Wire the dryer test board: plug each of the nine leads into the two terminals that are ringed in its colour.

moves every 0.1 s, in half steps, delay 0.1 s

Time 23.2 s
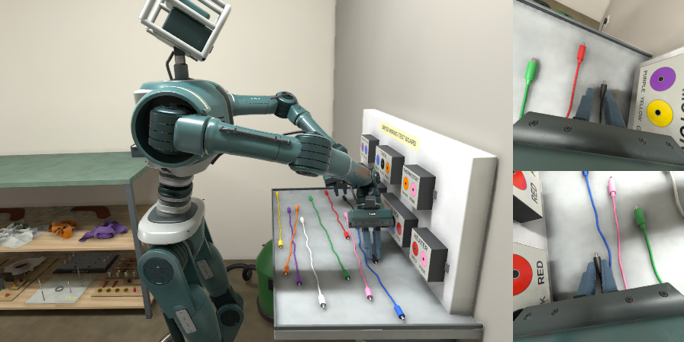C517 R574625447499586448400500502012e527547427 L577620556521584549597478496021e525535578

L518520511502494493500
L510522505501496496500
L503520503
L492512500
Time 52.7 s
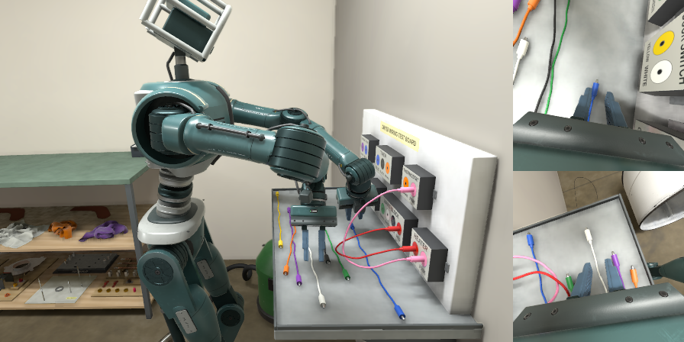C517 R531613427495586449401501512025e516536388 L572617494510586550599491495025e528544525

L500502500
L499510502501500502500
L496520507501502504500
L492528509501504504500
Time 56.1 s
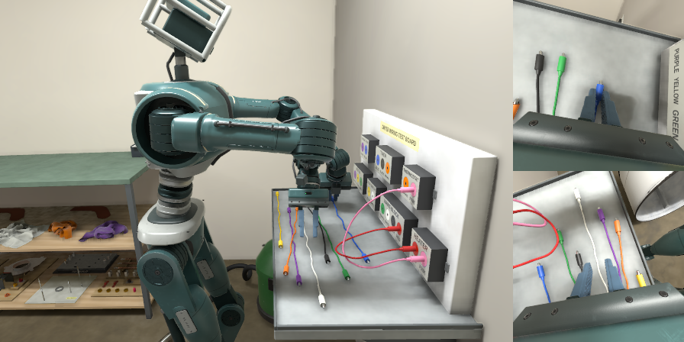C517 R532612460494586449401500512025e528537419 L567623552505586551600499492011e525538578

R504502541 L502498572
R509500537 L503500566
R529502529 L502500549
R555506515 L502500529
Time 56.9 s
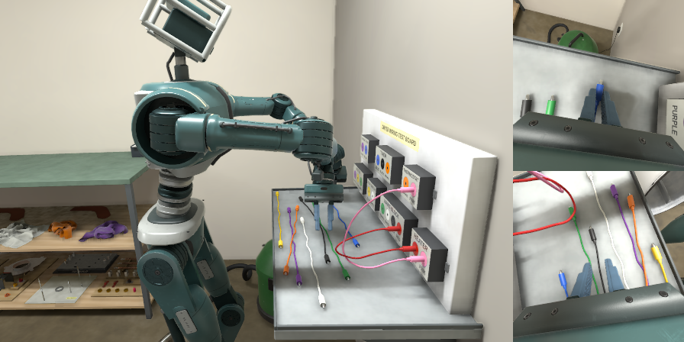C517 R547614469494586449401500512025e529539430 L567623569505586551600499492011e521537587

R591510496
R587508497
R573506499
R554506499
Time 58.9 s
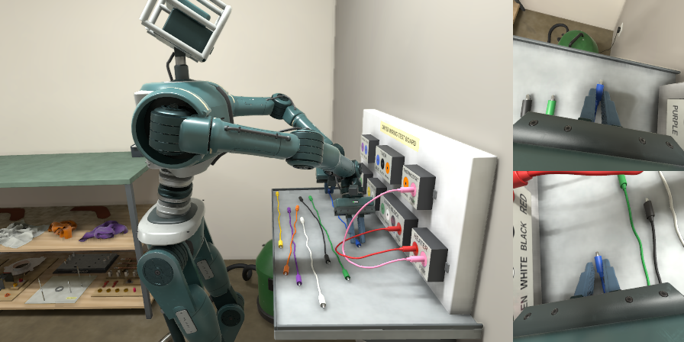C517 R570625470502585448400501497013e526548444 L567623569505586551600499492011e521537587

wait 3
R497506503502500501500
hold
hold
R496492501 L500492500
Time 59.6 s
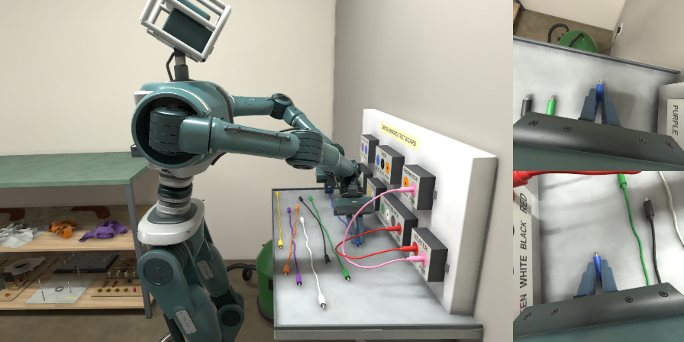C517 R570625470502585448400501497011e526548444 L567623569505586551600499492011e521537587

R496476501502498501500 L500482500
R496452499502492499500 L498466499500508500500
R488440501502484499500 L495454497499516498500e489466520
R482436501501474498500 L491446496498526499500
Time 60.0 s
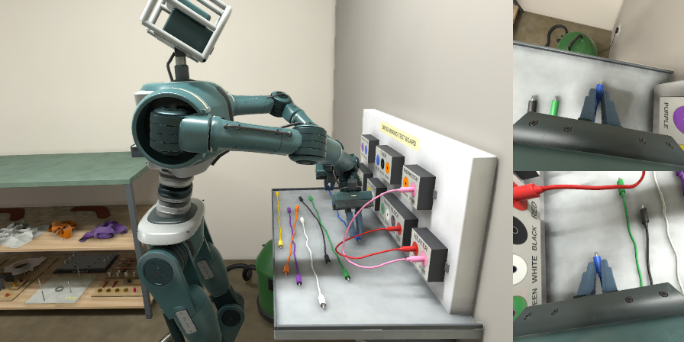C517 R569619470505586449400501493011e528544441 L567618569507586551599499488011e520535588

R476442503503468497500 L490444493498534499500
R474444505503464497500 L486444489497538497500
R478444509503464497500 L487444485495538497500
R481444512503462497500 L487446483495538497500
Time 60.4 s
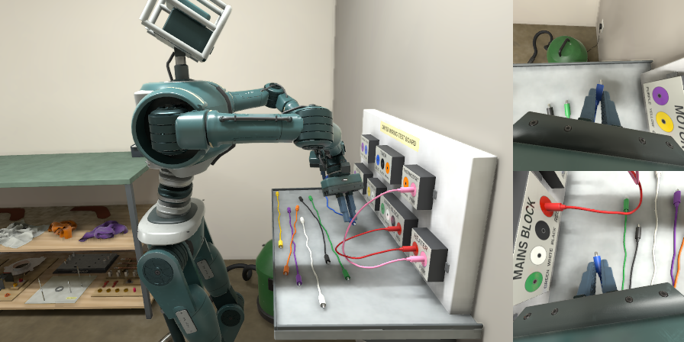C517 R563605472520587455406505466011e529530430 L564605566523587544592496461011e513525597

R481446514505462496500 L487446479497538497500
R482446516505462496500 L488446474497538497500
R487446518503462497500 L492446471495538497500
R490448522503464497500 L493450469495538497500
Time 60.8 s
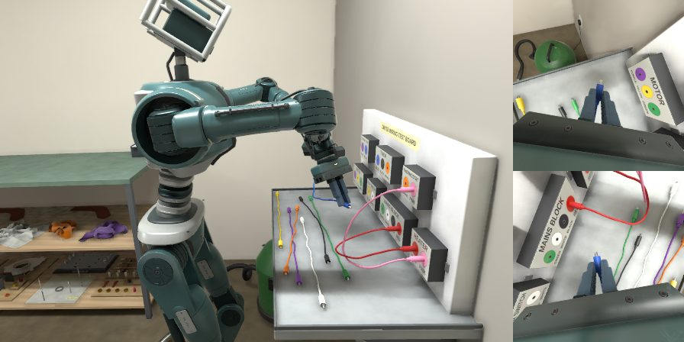C517 R560595474533587464417508445011e529523425 L562595562534587535580492440011e508521602

R491448526503462497500 L492450467495538497500
R493450527503462497500 L494452464497538497500e477476513
R498450530505462496500 L497452461497538497500e480478510
R503452530505464496500 L501454460495538497500
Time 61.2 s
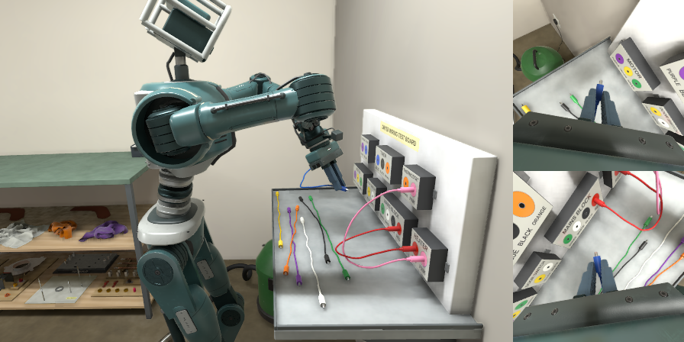C517 R558583481544587478438512422011e527515421 L560583554546587520557488419011e501516606

R506454534505462496500 L505456459495538497500
R513456536503462497500 L510458457495538497500
R521460536503462497500 L514460456495538497500
R532466537505462496500 L524466453495538497500
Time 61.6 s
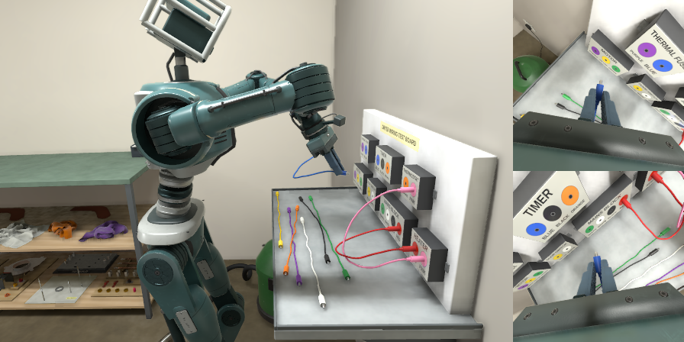C517 R561573488550586493462515409011e525511418 L562574545551586503533484407011e499514608

R538474539505462496500 L534474453497538497500
R549486538505464496500 L544484452497538497500
R555496538505464496500 L551494454495536497500
R549502532503472497500 L545500462495528497500
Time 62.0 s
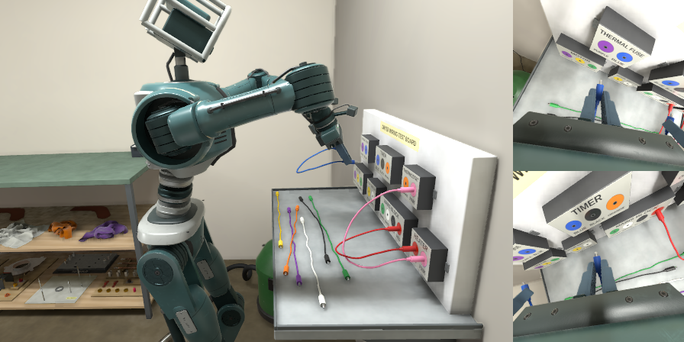C517 R570570496552585510487519403011e526512417 L570570535551585487506481402011e503513605

R537504520502480499500 L534504473497520497500e518498484
R526504509502490499500 L523504487499510498500
R520500503 L517502495
R511500501 L510500499
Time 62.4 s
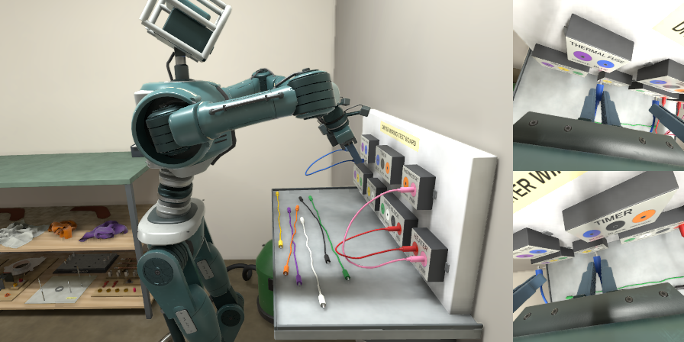C517 R576570498551584516496520402011e526514418 L576571531551584481497480402011e505513602

hold
R500500500
R499500498
hold
hold
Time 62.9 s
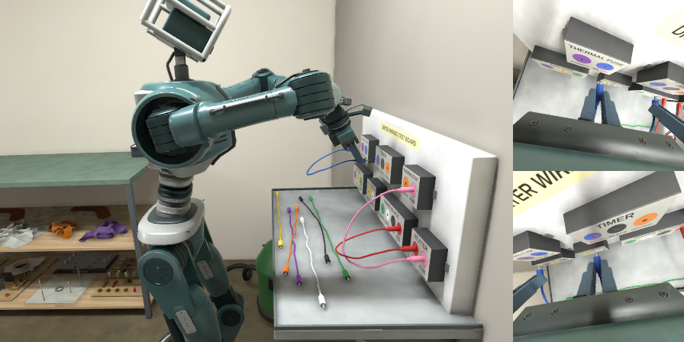C517 R577570498551584516496520402011e526514419 L577571531551584481497480402011e506513602

R512500499499500498500 L510502499500502500500
R525498499 L522504496
R527500500 L526504495
R525500499 L524502497
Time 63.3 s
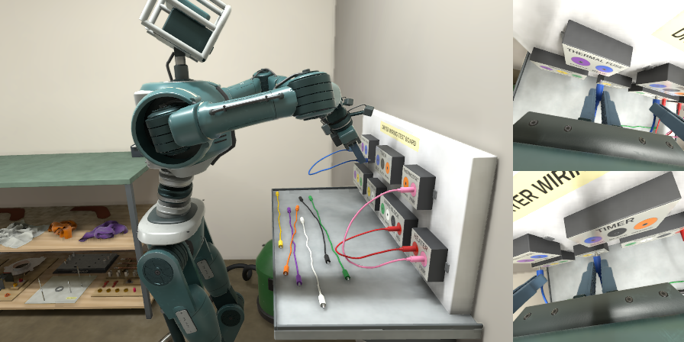C517 R579570498552584515497520402011e527515419 L579571531551584481496480402011e507513601

R522500498 L521500500
R521498500 L520500498
R521498500499500498500 L521500500499500498500
R522498498 L521498500
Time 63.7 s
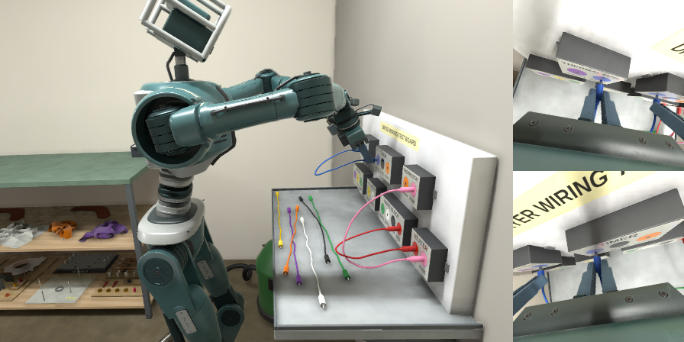C517 R585570498552584515496520402011e527516421 L584571530551584481496480402011e510514598

R528498496501500496500 L527498500499500496500
R532498495 L532498501
R536496496500502494500 L535498500500500494500
R538498495 L534498501
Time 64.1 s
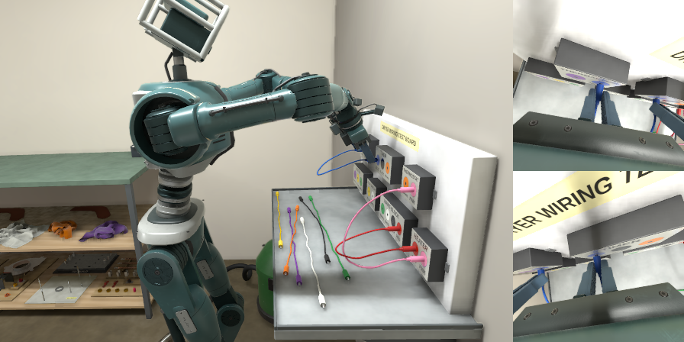C517 R586570498552584516497520402011e527517421 L586571531551584481496480402011e511514597

L534496501
hold
hold
hold
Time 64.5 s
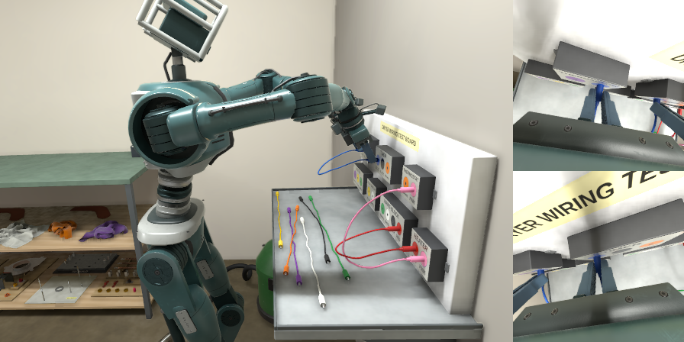C517 R586570498551585515497519402011e527517422 L586571531550585481496481402012e512514596

R514500498502502493500 L515498500498498494500
R498500499503502495500 L498500499499498496500
R494502500 L496500499
R494500500500500500500 L496500499
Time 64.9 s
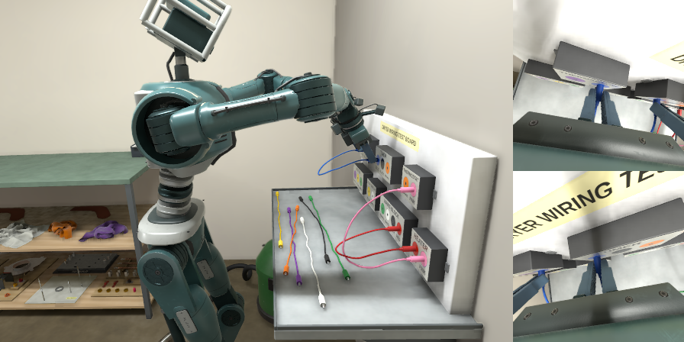C517 R587570498553583516497520402011e527516421 L586571531551584481496480402011e511514598

hold
hold
R498500499501500502510 L499500498500500500510
L499500498
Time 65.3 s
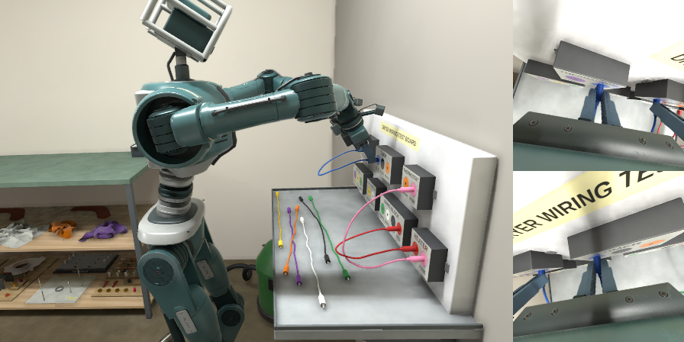C517 R587570498553583516497520402011e527516421 L586571531551584481496480402013e511514598

hold
R496498499 L498496501
R485490498 L485490505
R471482492498504501500 L471482507500498500500
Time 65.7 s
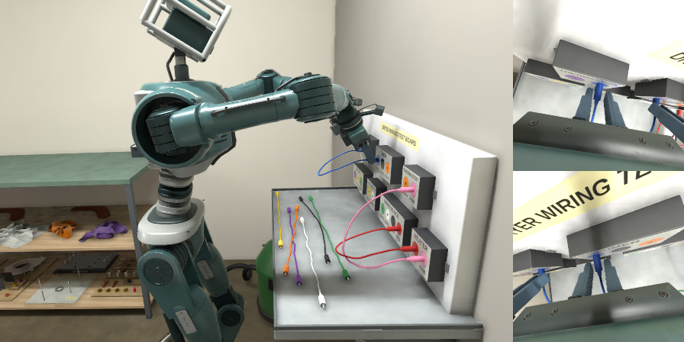C517 R585570498552584516497520402021e527516420 L585571531551584481496480402021e510514598

R455476480498512501500 L454476514501490502500e474480518
R446476466497520503500 L447474518501480502500
R444482452497530503500 L445482520503470503500
R446490445497536503500e486470475 L448492522505466503500
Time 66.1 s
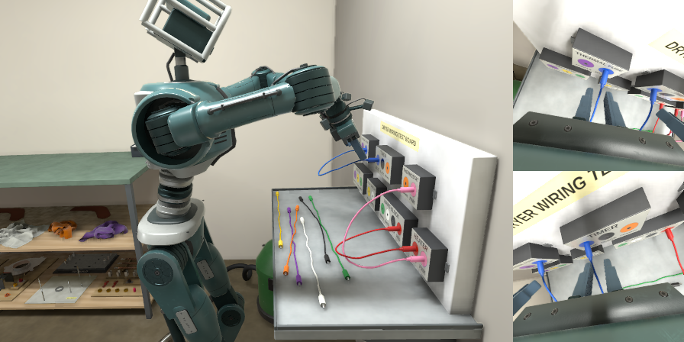C517 R576565493552585509486519403021e525512417 L576566533552584486506480402021e506511601

R447498439495538504500e486472475 L445498518505464503500
R445502433495538506500 L443500512503464503500
R444506431495538506500 L443502506504464505500
R444508429495538506500 L442508502504464505500
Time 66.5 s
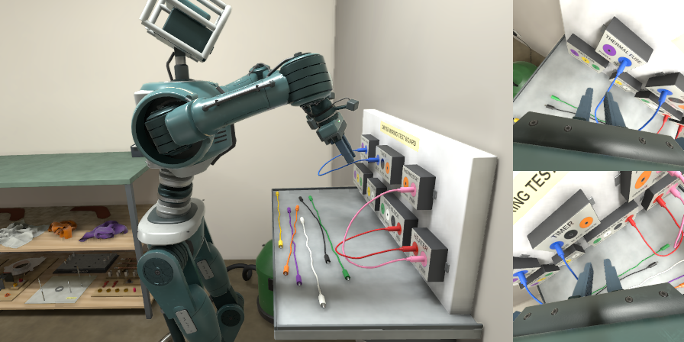C517 R563565478550586491457516411021e522506410 L563566537551586504534484407021e504507602

R445514426495538506500 L443512498503464503500
R445518426495538506500 L444514495505464503500
R446524424495538504500 L445520491505462503500
R446528422495538504500 L444526485503462503500
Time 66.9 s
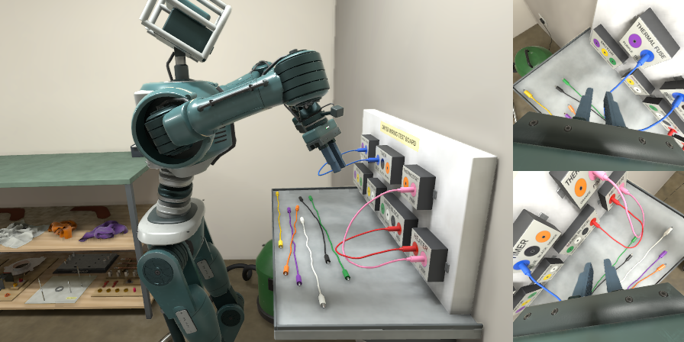C517 R553568465544587478437512423021e520506404 L552568537546587518555488417021e507506598

R447534420495538506500 L444532481503464503500e537490449
R449540417495538506500 L445538475503464503500
R451546418497536505500e481518456 L447544470503464503500
R454550420497536505504 L448552465503464503503
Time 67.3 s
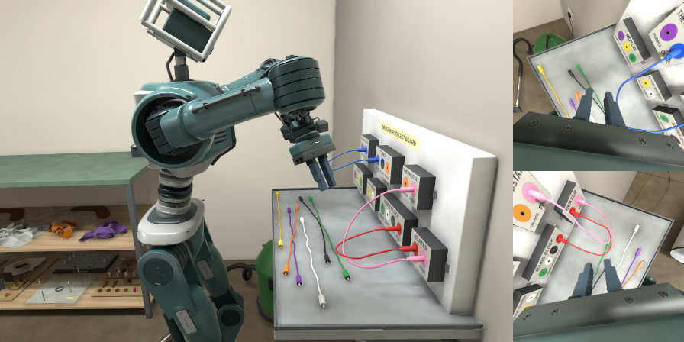C517 R542575448533587465418508443021e517508396 L541576532538587531575491434021e515504588

R458556421495536504500 L453558462503464503500
R460562420495536504500 L456564457503466503500
R465568423495536506500 L463570452503466503500
R469572424497536505500 L467576451503466503500
